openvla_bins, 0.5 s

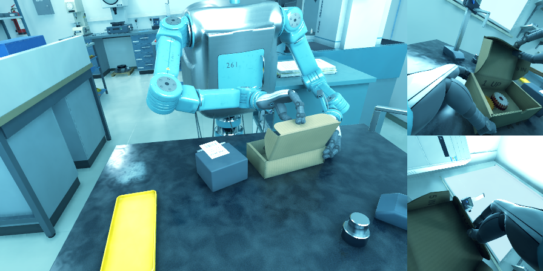R 256 -37 659, 29 79 -54, 45 -61 -65, 1, tips 16 39 123, 16 58 126, 4 53 124. L 351 27 800, -84 55 -2, -30 -44 85, 96, tips 15 19 119, 22 -115 118, 4 -112 122. Base. Camera 477, -8 -87 -48

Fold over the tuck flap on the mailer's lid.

121 89 139 174 118 138 82 127 112 129 129 141 128 128 140 129 128 128 128 128 128 128 255 128 128 128 127 128 128 128 127 128 128 128 128
